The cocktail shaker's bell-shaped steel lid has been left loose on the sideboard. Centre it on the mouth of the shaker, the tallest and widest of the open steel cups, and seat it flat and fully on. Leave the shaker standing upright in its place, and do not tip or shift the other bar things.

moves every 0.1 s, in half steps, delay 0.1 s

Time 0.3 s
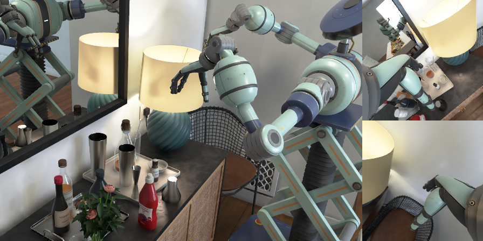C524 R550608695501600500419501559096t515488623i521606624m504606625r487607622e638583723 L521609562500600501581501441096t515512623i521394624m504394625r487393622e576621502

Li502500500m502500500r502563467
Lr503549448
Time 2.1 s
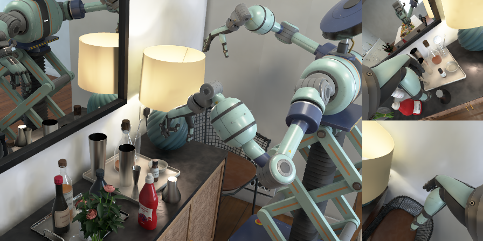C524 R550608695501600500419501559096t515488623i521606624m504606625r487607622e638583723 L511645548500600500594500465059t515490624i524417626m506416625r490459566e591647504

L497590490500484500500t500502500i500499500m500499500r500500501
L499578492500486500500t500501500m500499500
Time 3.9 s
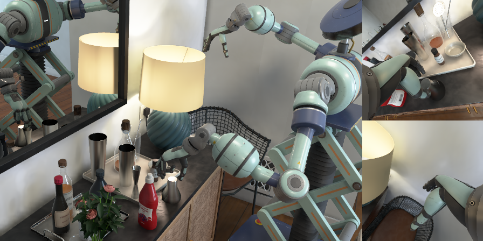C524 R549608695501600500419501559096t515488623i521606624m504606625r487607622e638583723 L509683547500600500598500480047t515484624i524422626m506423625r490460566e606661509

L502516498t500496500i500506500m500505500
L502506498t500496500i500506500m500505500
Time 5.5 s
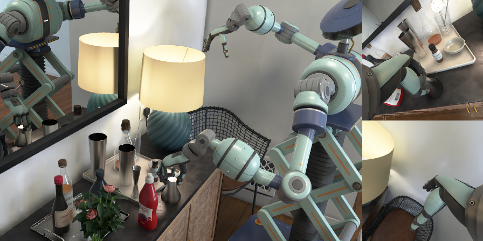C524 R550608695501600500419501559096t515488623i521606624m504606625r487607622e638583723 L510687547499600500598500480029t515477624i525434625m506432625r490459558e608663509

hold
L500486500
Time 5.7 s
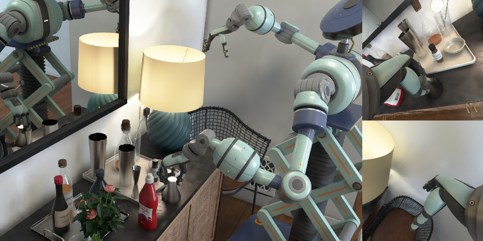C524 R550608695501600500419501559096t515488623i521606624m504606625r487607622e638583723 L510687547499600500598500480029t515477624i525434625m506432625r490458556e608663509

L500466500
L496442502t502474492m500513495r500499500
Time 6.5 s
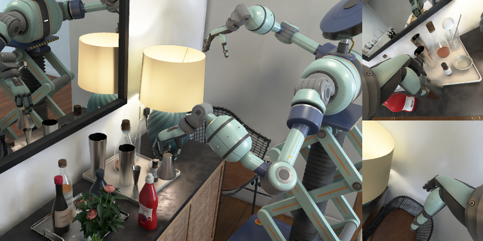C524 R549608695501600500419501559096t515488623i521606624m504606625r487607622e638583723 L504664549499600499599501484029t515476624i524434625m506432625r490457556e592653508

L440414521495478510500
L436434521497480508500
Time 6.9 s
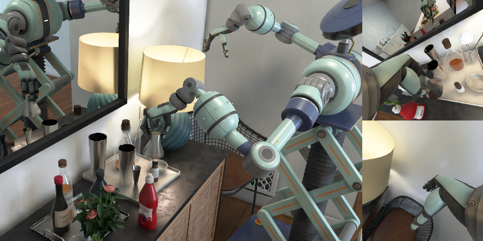C524 R549608695501600500419501559096t515488623i521606624m504606625r487607622e638583723 L491644553494600495600506501028t516476624i524434626m505433625r490457556e577637508

L451476510498486506500
L449482510500486506500
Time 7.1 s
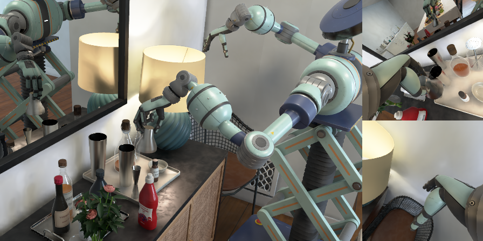C524 R549608695501600500419501559096t515488623i521606624m504606625r487607622e638583723 L485641555493600494600508506028t516476624i524434626m505433625r490457556e572630509

L447484514500488506500e444514570
L444486519498488506500e438540595
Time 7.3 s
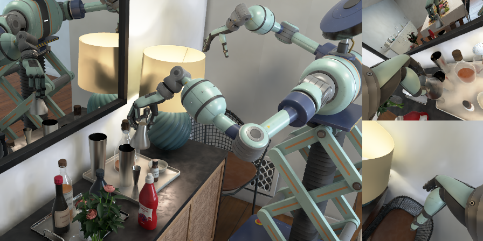C524 R550608695501600500419501559096t515488623i521606624m504606625r487607622e638583723 L479639556492599492599509512028t516476624i523434626m505433625r490457556e568625511

L432490526498486506500e432534613
L415490531497482508500e429518627
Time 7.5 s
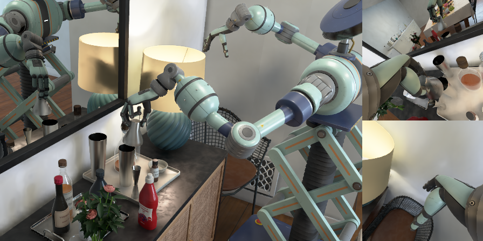C524 R550608695501600500419501559096t515488623i521606624m504606625r487607622e638583723 L473637558490599491598511517028t516476624i523434626m505433625r490457556e562628519

L417492531495480508500e437504625
L431496528495484508500
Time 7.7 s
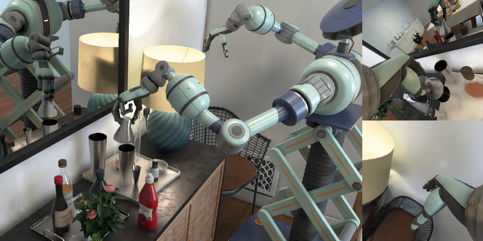C524 R549608695501600500419501559096t515488623i521606624m504606625r487607622e638583723 L463636561489599490596513523028t516476624i523434626m505433625r490457556e556630529

L452496518497488508500
L469498511498492506500
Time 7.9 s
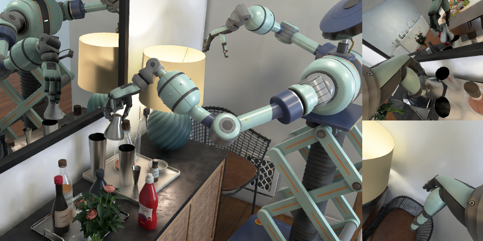C524 R549608696501600500419501559096t515488623i521606624m504606625r487607622e638583723 L455635564488598487594516529028t516476624i523434626m505433625r490457556e551629539

L483500507
L492500503500498502500
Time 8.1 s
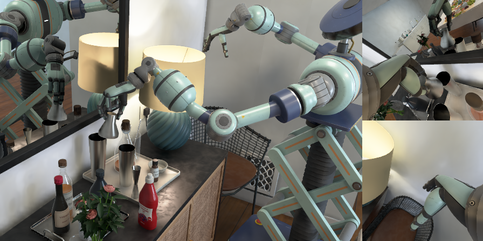C524 R549608696501600500419501559096t515488623i521606624m504606625r487607622e638583723 L452635565487598486593517532028t516476624i523434626m505433625r490457556e549628543

hold
Lt502466487i498517494
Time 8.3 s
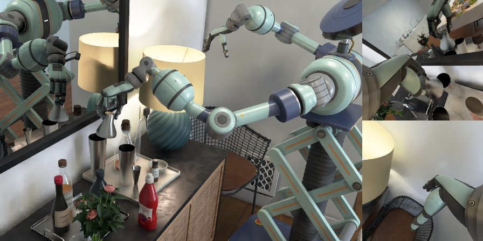C524 R549608695501600500419501559096t515488623i521606624m504606625r487607622e638583723 L450635565486598485593518533028t516476624i523434626m505433625r490457556e549628545

hold
hold
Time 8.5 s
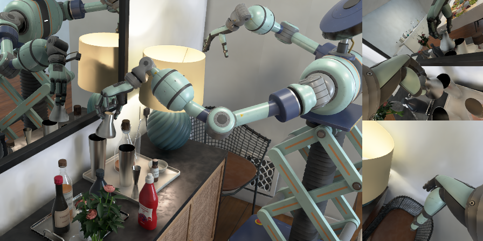C524 R549608695501600500419501559096t515488623i521606624m504606625r487607622e638583723 L450635566486598485593518533028t516476624i524434626m505433625r490457556e549628545

hold
hold
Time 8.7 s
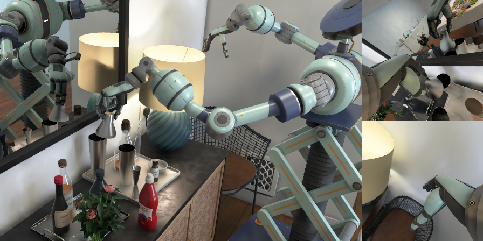C524 R549608695501600500419501559096t515488623i521606624m504606625r487607622e638583723 L450635566486598485593518533028t515476624i524434625m505432625r490457556e549628545

hold
L504498498
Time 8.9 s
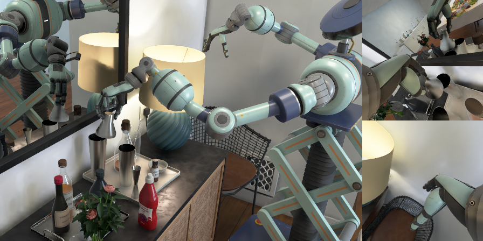C524 R549608695501600500419501559096t515488623i521606624m504606625r487607622e638583723 L450635566486598486593518533028t514476624i524434625m505432625r490457556e549628545

hold
hold
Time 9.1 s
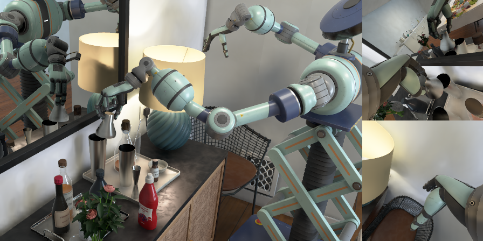C524 R549608695501600500419501559096t515488623i521606624m504606625r487607622e638583723 L450635566486598486593518533028t514476624i524434625m505432625r490457556e549628545

L495502514496500500500
L486508529494500501500
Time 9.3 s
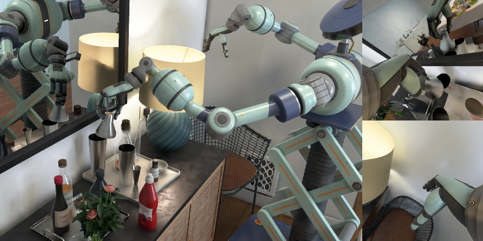C524 R549608695501600500419501559096t515488623i521606624m504606625r487607622e638583723 L450635566486598485593518533028t514476624i524434625m505432625r490457556e549628545

L479510536t505467488
L479512530
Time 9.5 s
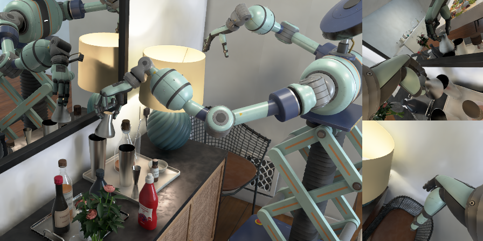C524 R550608695501600500419501559096t515488623i521606624m504606625r487607622e638583723 L448636568486598483593519532028t514476624i524434625m505432625r490457556e548627549

L484510521
L489508513500500500500
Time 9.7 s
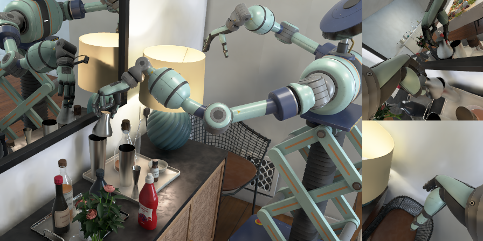C524 R549608696501600500419501559096t515488623i521606624m504606625r487607622e638583723 L446637571485597483593520532028t515476624i524434625m505433625r490457556e546626553

L494510503
L497512494
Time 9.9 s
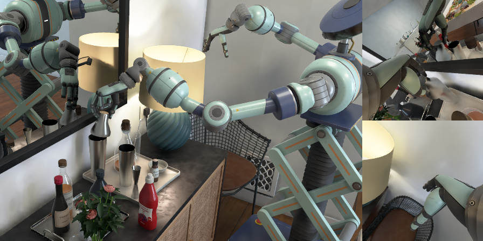C524 R549608695501600500419501559096t515488623i521606624m504606625r487607622e638583723 L443638574486597483593519532028t516476624i524434625m505433625r490457556e546626556

L499514490
L499510490
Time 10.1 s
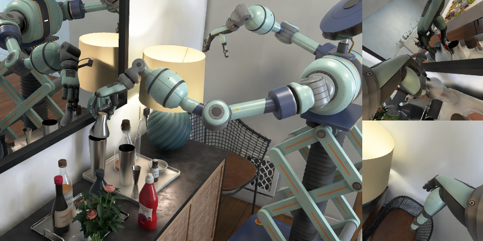C524 R550608695501600500419501559096t515488623i521606624m504606625r487607622e638583723 L442639574486597482593519532028t516476624i524434625m505433625r490457556e546626556

L499504490502500500500
L499502490504498496500
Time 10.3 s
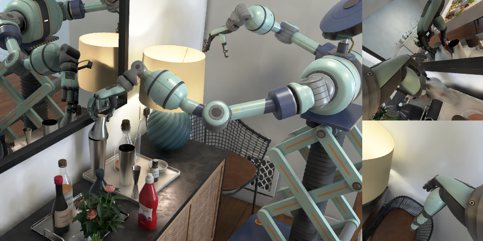C524 R549608695501600500419501559096t515488623i521606624m504606625r487607622e638583723 L441641573486597483593519532028t516476624i524434625m505433625r490457556e546626556

L499502490509498493500
L499504490511500489500
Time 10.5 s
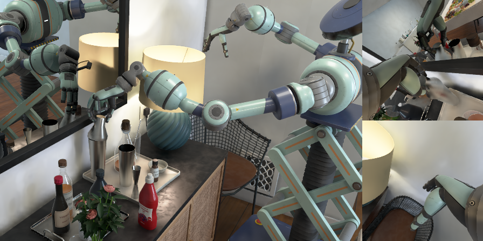C524 R549608695501600500419501559096t515488623i521606624m504606625r487607622e638583723 L441642572487598484593518533028t516476624i524434625m505433625r490457556e545625556

L499502490513500487500
L501502492515500485500
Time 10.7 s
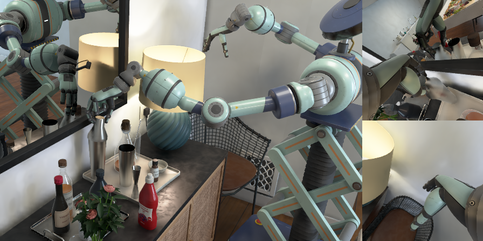C524 R549608695501600500419501559096t515488623i521606624m504606625r487607622e638583723 L440642571491599487593513534028t516476624i524434625m505433625r490457556e545623558

L505502492513500487500
L508502497511500491500
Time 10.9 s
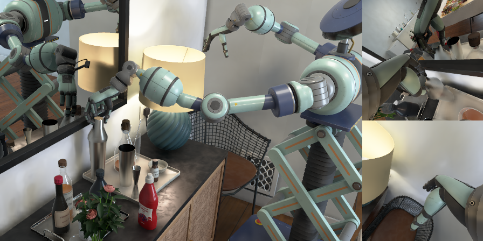C524 R549608695501600500419501559096t515488623i521606624m504606625r487607622e638583723 L439643570496600493594506534028t516476624i524434625m505433625r490457556e544619560

hold
L510500497502500498500
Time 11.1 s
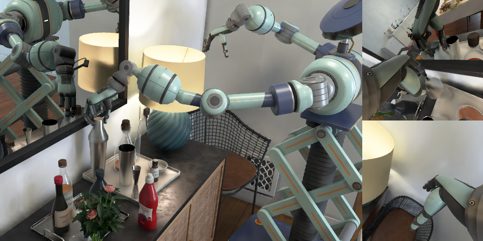C524 R550608695501600500419501559096t515488623i521606624m504606625r487607622e638583723 L439643570499600496594502534028t516476624i524434625m505433625r490457556e543616562

hold
hold
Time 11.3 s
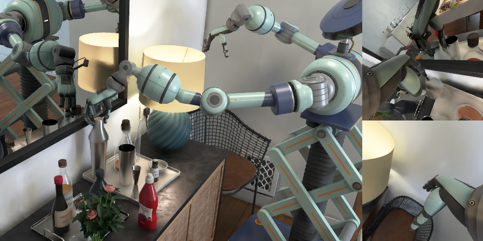C524 R550608695501600500419501559096t515488623i521606624m504606625r487607622e638583723 L439643570501600497594500534028t516476624i524434625m505433625r490457556e543615562

L510506499
L510512497
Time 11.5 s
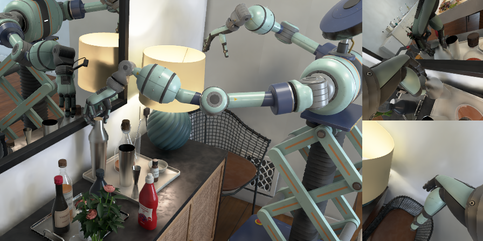C524 R550608695501600500419501559096t515488623i521606624m504606625r487607622e638583723 L439643570501600497594500534028t516476624i524434625m505433625r490457556e543615562

L512516497
L512522497
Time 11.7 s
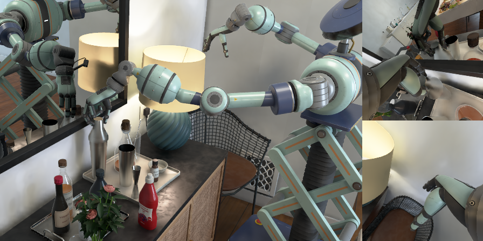C524 R550608695501600500419501559096t515488623i521606624m504606625r487607622e638583723 L439643570500600497594501534028t516476624i524434625m505433625r490457556e543615562

L510526497
L508530497
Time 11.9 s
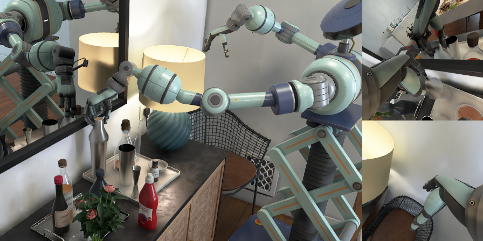C524 R550608695501600500419501559096t515488623i521606624m504606625r487607622e638583723 L439643570500600497594501534028t516476624i524434625m505433625r490457556e543616562

L510530497
hold
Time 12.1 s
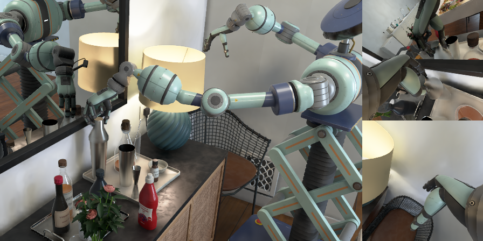C524 R550608696501600500419501559096t515488623i521606624m504606625r487607622e638583723 L439644570499600498594501534028t516477624i524435625m505433625r490457556e543616562

hold
hold
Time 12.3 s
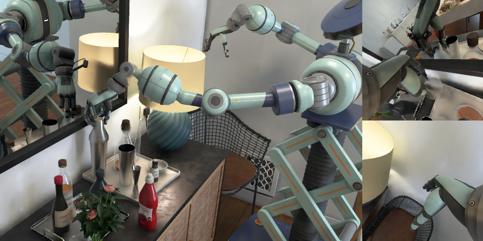C524 R550608696501600500419501559096t515488623i521606624m504606625r487607622e638583723 L439644570499600497594502534028t516477624i524435625m505433625r490457556e543617562

L510534497
L510540497
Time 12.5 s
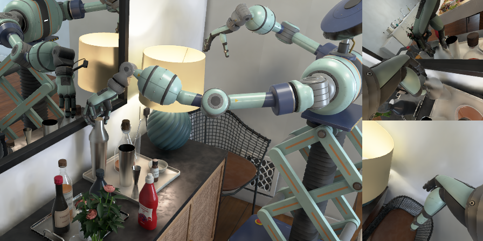C524 R550608696501600500419501559096t515488623i521606624m504606625r487607622e638583723 L439644570499600497594502534028t516477624i524435625m505433624r490457556e543617562

L510546497
L508546497
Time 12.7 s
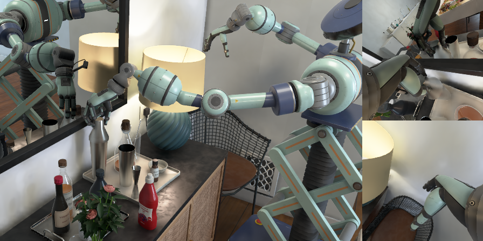C524 R550608696501600500419500559096t515488623i521606624m504606625r487607622e638583723 L439645570499600497594502534028t518477624i524435625m505433624r490457556e543617562

L508538495
hold
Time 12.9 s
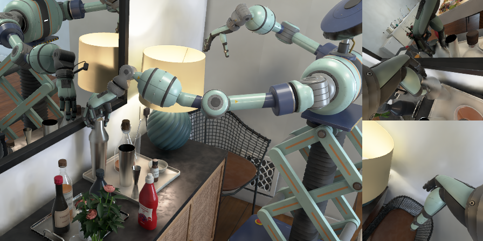C524 R550608696501600500419501559096t515488623i521606624m504606625r487607622e638583723 L439646571499600498594502534028t518477624i524436625m505432625r490457556e543618562

hold
hold
L510538495
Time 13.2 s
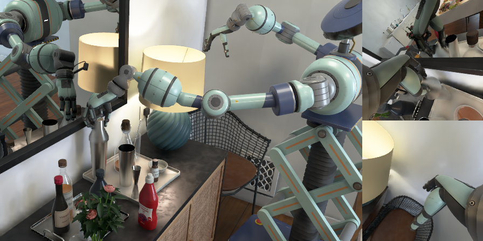C524 R550608696501600500419500559096t515488623i521606624m504606625r487607622e638583723 L439646570499600498594502534028t518477624i524436625m505432625r490457556e543618562

L512544495
L513550493
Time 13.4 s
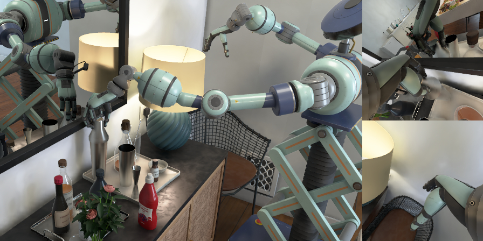C524 R550608696501600500419500559096t515488623i521606624m504606625r487607622e638583723 L439647571498600498594502534028t518477624i524436625m505432624r490457556e543618562

L511554493
hold
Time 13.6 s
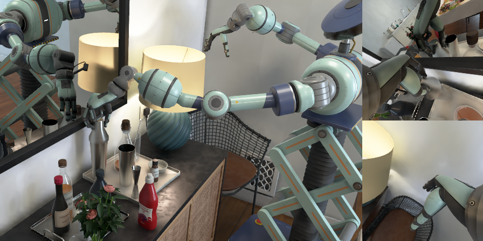C524 R551608696500600500419500559096t515488623i521606624m504606625r487607622e638583723 L439647571498600498594503534028t518477624i524436625m505432624r490457556e543619561

hold
hold
L513532493t500482496i498508498m501509498
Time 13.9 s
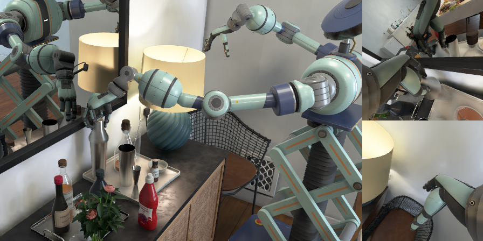C524 R551608696500600500419500559096t515488623i521606624m504606625r487607622e638583723 L439647571498600498594503534028t518476624i524436625m505431624r490457556e543619562

L513516493t499500500i500500501m500501500
L509508493t500501500i500499500m500499500
